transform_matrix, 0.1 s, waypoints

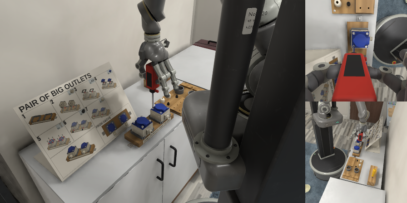R 435 257 221, -3 -1 -100, -74 -68 3, 35, tips 0 -35 156, 30 95 177, 0 24 157, -30 95 176. Base. Camera -335 336 674, 81 -8 -58, -10 -99 -1
matrix: 0.675 -0.737 -0.034 0.435 -0.738 -0.675 -0.012 0.257 -0.014 0.033 -0.999 0.221; gripper: 0.035; thumb: 0.000 -0.035 0.156; index: 0.030 0.095 0.177; middle: 0.000 0.024 0.157; ring: -0.030 0.095 0.176
base: 0.000 0.000 0.000

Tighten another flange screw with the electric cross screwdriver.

matrix: 0.675 -0.737 -0.039 0.435 -0.738 -0.675 -0.018 0.256 -0.014 0.041 -0.999 0.212; gripper: 0.021; thumb: 0.000 -0.015 0.149; index: 0.030 0.094 0.177; middle: 0.000 -0.005 0.141; ring: -0.030 0.094 0.176
base: 0.000 0.000 0.001
